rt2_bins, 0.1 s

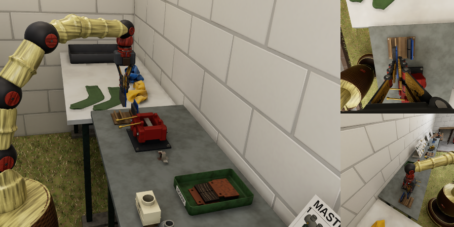R 651 -162 179, 2 1 -100, 63 -78 0, 4. Base. Camera -655 -839 757, 86 29 -43, 35 -93 7

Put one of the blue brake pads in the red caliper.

0 123 118 133 129 127 128 255 128 128 128
